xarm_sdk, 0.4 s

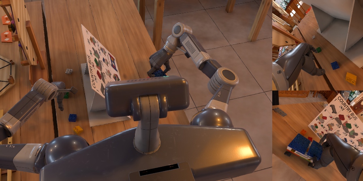R 574 -196 120, 0 0 -100, -27 96 0, 33, tips 15 12 112, 16 77 107, 6 45 63, -11 43 56, -22 42 51. L 523 258 112, 0 0 -100, -98 18 0, 48, tips 15 -3 124, 15 -90 125, 6 -43 74, -10 -40 66, -21 -39 59. Base. Camera -319 101 1129, 63 -13 -77, -21 -98 0
right.set_servo_cartesian([573.8, -195.7, 120.3, 179.9, -0.1, -164.3])
right.set_gripper_position(296)
right.move_thumb(15.2, 12.3, 111.8)
right.move_index(16.0, 76.8, 107.5)
right.move_middle(6.4, 44.6, 62.5)
right.move_ring(-10.5, 42.7, 56.0)
right.move_little(-22.1, 41.9, 51.0)
left.set_servo_cartesian([522.8, 258.4, 111.9, -180.0, 0.1, -100.1])
left.set_gripper_position(428)
left.move_thumb(15.1, -3.2, 124.5)
left.move_index(14.9, -90.0, 125.3)
left.move_middle(6.3, -43.2, 74.0)
left.move_ring(-9.8, -40.3, 65.5)
left.move_little(-21.1, -38.9, 59.4)
base.move(0.0, 0.0, 0.0)

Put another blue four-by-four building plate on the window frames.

right.set_servo_cartesian([573.2, -197.4, 111.8, 182.2, -0.4, -166.9])
right.set_gripper_position(159)
right.move_thumb(16.4, 22.5, 109.8)
right.move_index(17.2, 68.1, 105.3)
right.move_middle(6.4, 44.6, 62.4)
right.move_ring(-10.7, 42.9, 55.7)
right.move_little(-21.7, 41.9, 51.0)
left.set_servo_cartesian([522.8, 258.3, 111.9, -180.0, 0.0, -100.1])
left.set_gripper_position(432)
left.move_thumb(15.1, -3.4, 124.5)
left.move_index(14.9, -90.2, 125.3)
left.move_middle(6.4, -43.2, 73.3)
left.move_ring(-9.9, -40.3, 65.4)
left.move_little(-20.5, -39.0, 58.6)
base.move(-0.1, -0.2, 0.0)
